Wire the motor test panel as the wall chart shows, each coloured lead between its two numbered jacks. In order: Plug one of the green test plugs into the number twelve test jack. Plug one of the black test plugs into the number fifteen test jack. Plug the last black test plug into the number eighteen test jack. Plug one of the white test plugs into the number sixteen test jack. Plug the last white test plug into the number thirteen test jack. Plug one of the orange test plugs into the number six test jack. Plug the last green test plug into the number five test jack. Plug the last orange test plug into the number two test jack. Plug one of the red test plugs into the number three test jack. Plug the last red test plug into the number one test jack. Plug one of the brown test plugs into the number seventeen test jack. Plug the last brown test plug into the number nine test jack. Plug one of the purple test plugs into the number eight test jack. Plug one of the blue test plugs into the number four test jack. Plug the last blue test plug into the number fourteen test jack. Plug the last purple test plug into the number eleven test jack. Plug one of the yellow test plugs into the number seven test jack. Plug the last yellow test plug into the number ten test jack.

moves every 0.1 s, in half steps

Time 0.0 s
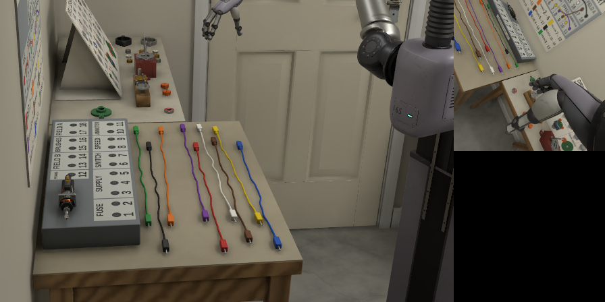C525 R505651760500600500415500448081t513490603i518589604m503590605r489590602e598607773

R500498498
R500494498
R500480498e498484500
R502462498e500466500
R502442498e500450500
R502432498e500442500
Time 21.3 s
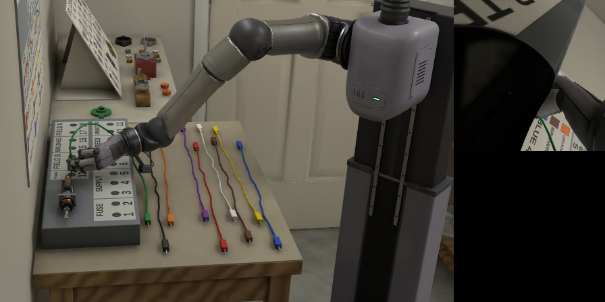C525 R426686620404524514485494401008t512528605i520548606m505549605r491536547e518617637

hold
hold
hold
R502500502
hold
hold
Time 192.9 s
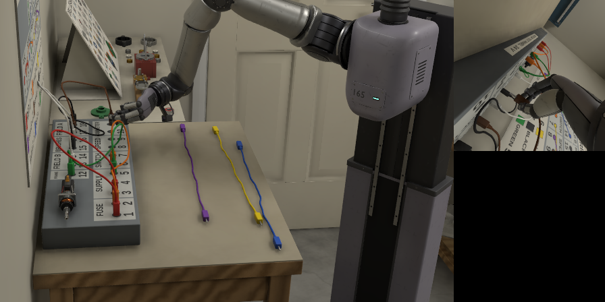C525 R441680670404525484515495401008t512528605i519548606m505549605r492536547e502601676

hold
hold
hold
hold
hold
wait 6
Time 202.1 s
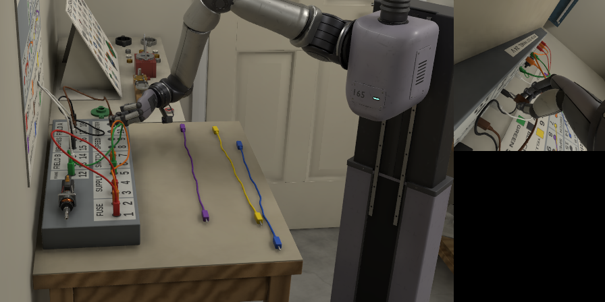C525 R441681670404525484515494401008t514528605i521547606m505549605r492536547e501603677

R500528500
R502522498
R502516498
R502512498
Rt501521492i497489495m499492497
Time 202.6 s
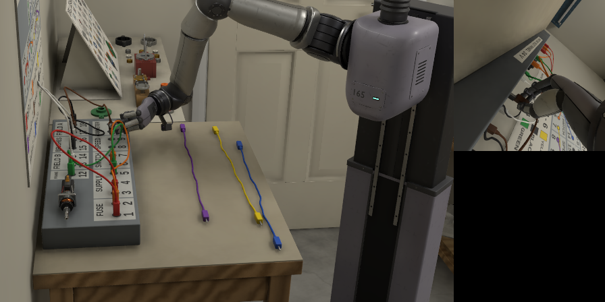C525 R440685670404524484515494401008t514528605i521547606m505549605r492536547e500607677

hold
hold
hold
hold
R502492502
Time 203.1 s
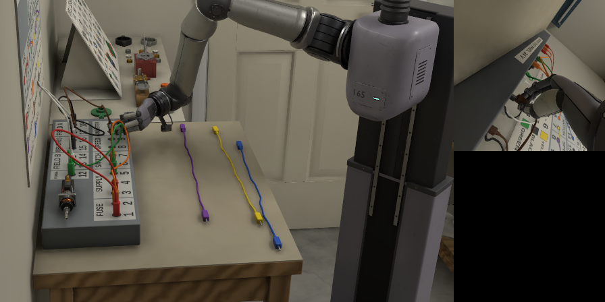C525 R440686669404524484515494401008t512528605i520547605m505550605r492536547e500607677

R502484502
R502474500e507480505
R502466500
R504464500
R504466500
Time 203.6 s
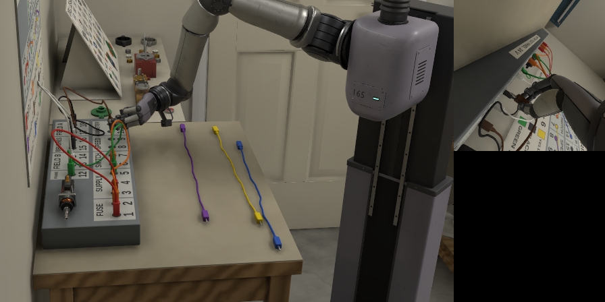C525 R440682670404524484515494401008t513528605i520547606m505550605r492536547e501603678

hold
R502486498
hold
hold
hold
Rt500521492m500491496
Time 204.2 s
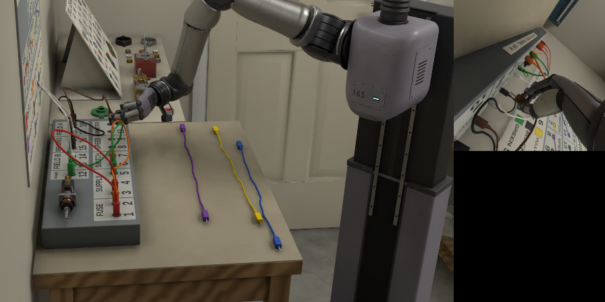C525 R441679670404524484515494401008t513528605i520547606m505550605r492536547e502601677

hold
hold
hold
hold
hold
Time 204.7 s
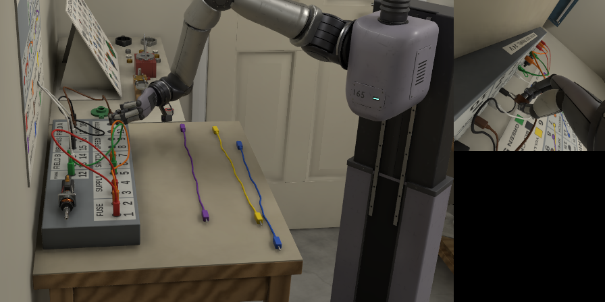C525 R441679670404524484515494401008t512528605i520547606m505550605r492536547e502601677

hold
hold
hold
R502506500498500502500
R500516500
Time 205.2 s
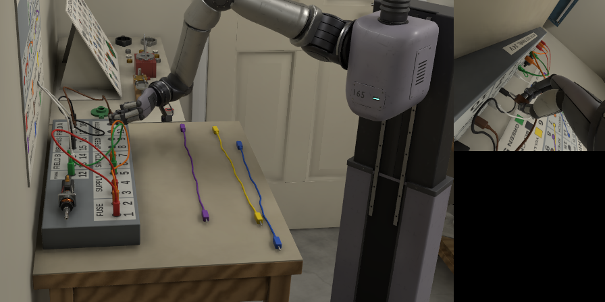C525 R441679670404523484515494401008t512528605i520547605m505550605r492536547e502601677

R500526500498500504500
R500532500
R502530498
R502524500500500502500
R502518498
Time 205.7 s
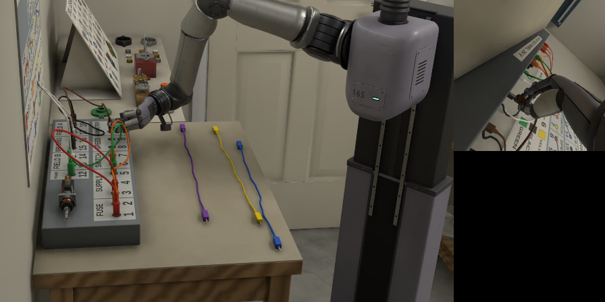C525 R440685670404522484515493401008t512528605i520547605m505550605r492536547e500606679

R502514500
hold
hold
hold
Rt505521492i498490496m500490494
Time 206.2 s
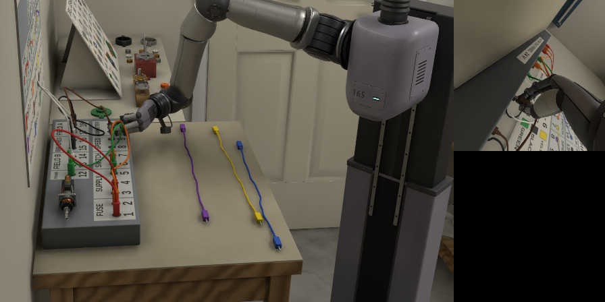C525 R440686670404522484515493401008t510528604i520547605m505550605r492536547e499608679

hold
hold
R502490500
R502482500
R502472500
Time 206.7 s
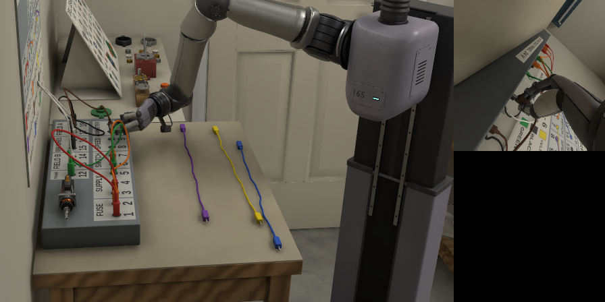C525 R440685670404522484515494401008t511528605i520547605m507549604r492536547e499607679

R502466500t505521492m498491497
R502464500
R502468498t504519493i499491497m498493497
R502476498t503516494i499492497m499494497
Rt503516495
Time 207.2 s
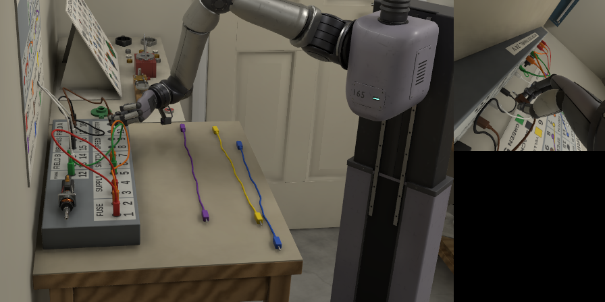C525 R440680670404522484515494401008t513528605i521548606m505549605r492536547e501603678

hold
hold
R502498500
hold
hold
hold
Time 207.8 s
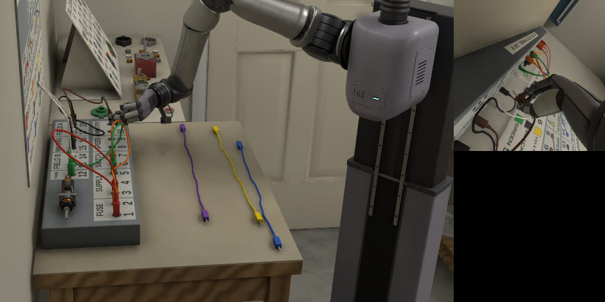C525 R440679670404522484515493401008t514528605i521548606m505549604r492536547e501602677

Rt500516495m500495498
hold
hold
hold
hold
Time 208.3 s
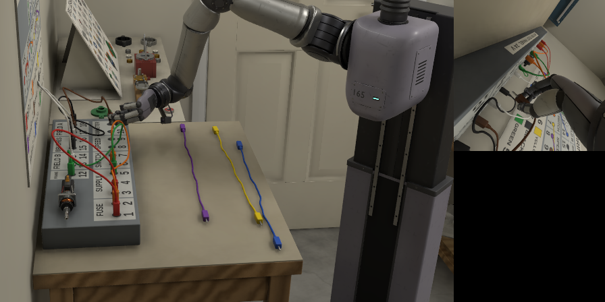C525 R440679670404522484515493401008t513528605i521548606m505549605r492536547e501602678

hold
hold
hold
hold
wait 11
Rt503516494
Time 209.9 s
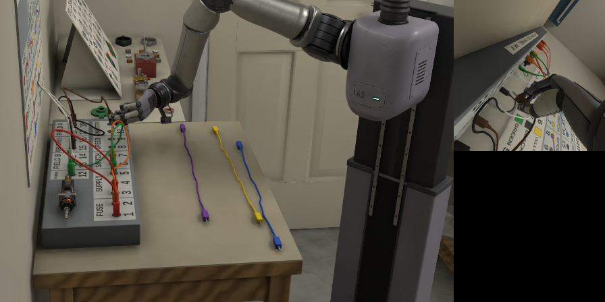C525 R440679670404522484515493401008t512528605i521548606m505549605r492536547e501602678

hold
hold
hold
hold
hold
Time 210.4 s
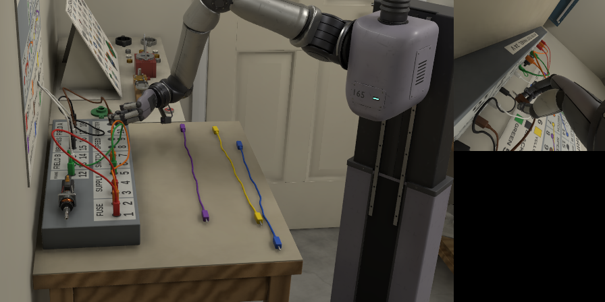C525 R440679670404522484515493401008t513528605i521548606m505549605r492536547e501602678

hold
Ri497490496
hold
hold
hold
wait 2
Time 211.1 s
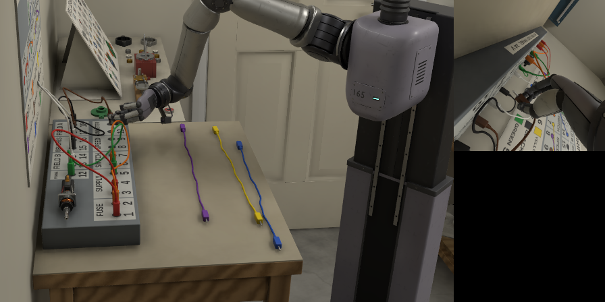C525 R440679670404522484515493401008t513528605i519549606m505549605r492536547e501602678

Rt501515495i499491497
hold
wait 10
Rt500515495
hold
hold
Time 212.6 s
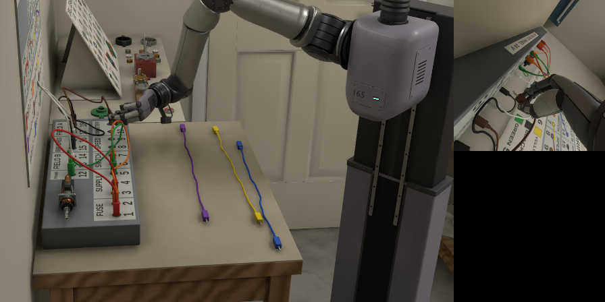C525 R440679670404522484515493401008t512528605i520548606m505549605r492536547e501602678

hold
hold
hold
hold
hold
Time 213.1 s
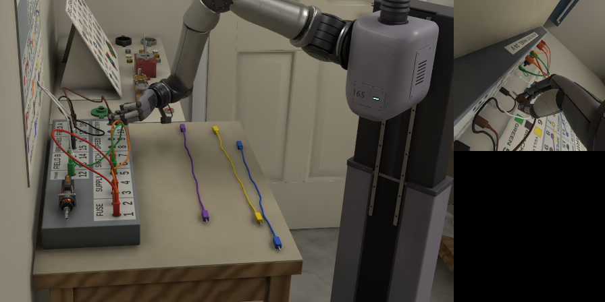C525 R440679670404522484515493401008t512528605i520548606m505550605r492536547e501602678

hold
hold
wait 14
Rt503515495i498490496
hold
hold
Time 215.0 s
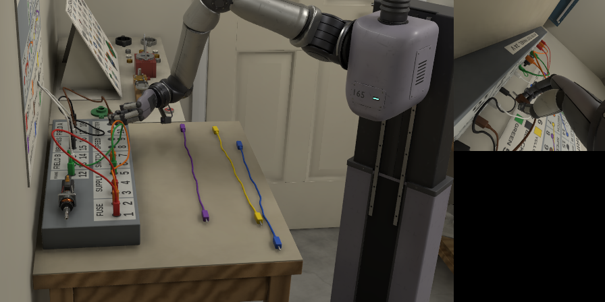C525 R440679670404522484515493401008t512528605i520548606m505550605r492536547e501602678

hold
hold
hold
hold
hold
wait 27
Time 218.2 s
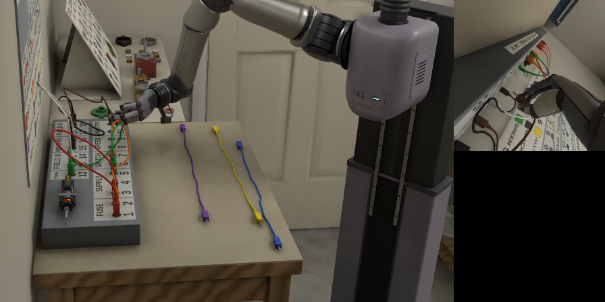C525 R440679670404522484515493401008t513528605i519548606m505549605r492536547e501602678

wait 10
Rt501515495i499491497
hold
hold
hold
hold
hold
hold
hold
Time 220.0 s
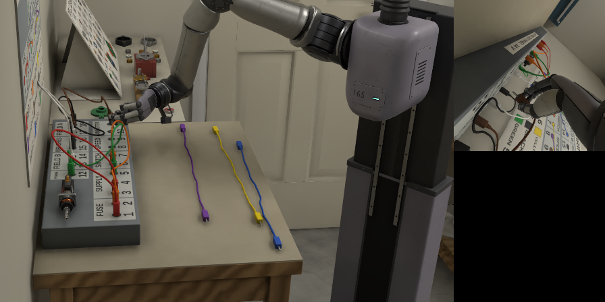C525 R440679670404522484515493401008t512528605i520548606m505550605r492536547e501602678

R502500498500506502500
R502500498500512502500
R500502496498522504500
R499504494498530504500
R497506494498538504500
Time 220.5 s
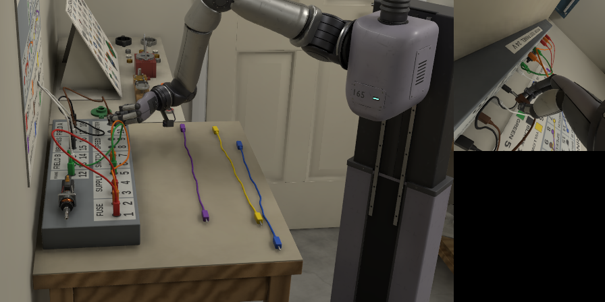C525 R440680670402520494504493400008t512528605i520548606m505550605r492536547e502602677

R497506494498540504500
R497506494498542504500
R497506494498542504500
R499508494498542504500
R497508494500540504500
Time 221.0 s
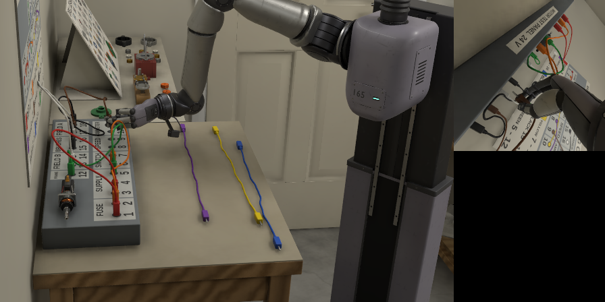C525 R439681670404517521478492403008t512528605i520548606m505550605r492536547e502601675

R500506496500534504500e498506498
R500504496500526502500
R502502498500518502500
hold
hold
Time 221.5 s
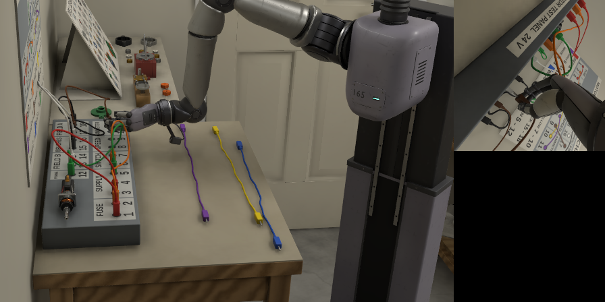C525 R439682670408515535464491407008t512528605i520548606m505550605r492536547e502602675

Rt503515495i498490496m500493497
R502498500
hold
hold
R502504500
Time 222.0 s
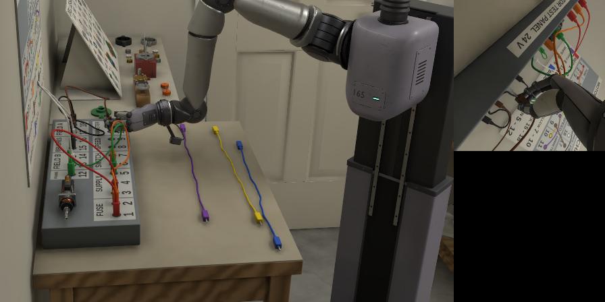C525 R439682670408515535463491407008t513528605i521548606m506549605r492536547e502602675

R502512500
R502518500
R502518500
R502516500
R504514500
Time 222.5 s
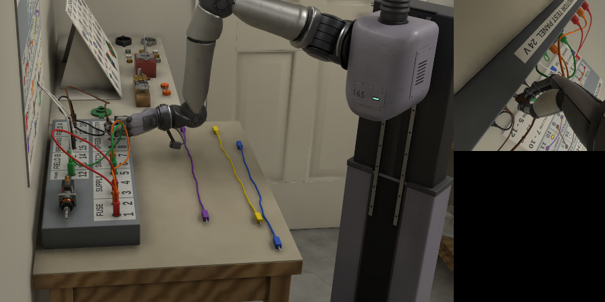C525 R439686670408515535463492407008t513528605i521548606m506549605r492536547e501605674

hold
hold
hold
R502500500
hold
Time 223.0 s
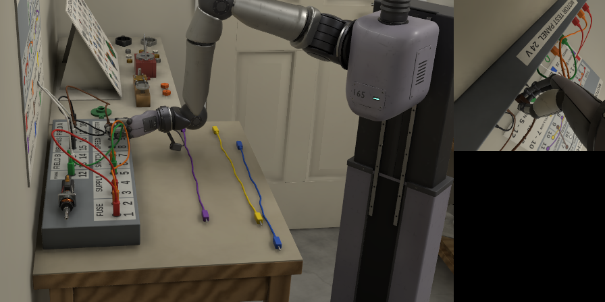C525 R439686670408515535463491407008t512528605i521548606m506549605r492536547e500606674

hold
R504500498497500494500
R508498497497500490500t504514495i498492497m500495497
R510498497496500486500
R511498495496500486500
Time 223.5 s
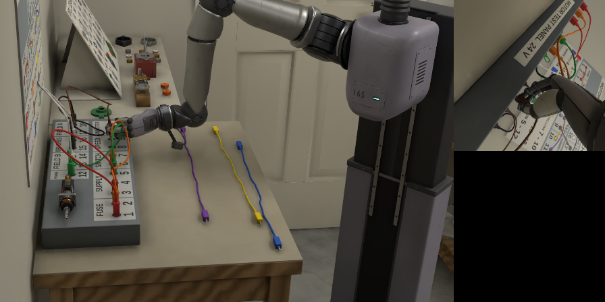C525 R440687669408520535463492407008t513528605i520548606m506549604r492536547e501605675

R508498497499500488500t503513496m499496498
R504498498t503512496i498493497m499496499
R500498500m499497499
Rt503512497i498493498
Rt503508498i499495499m500498499
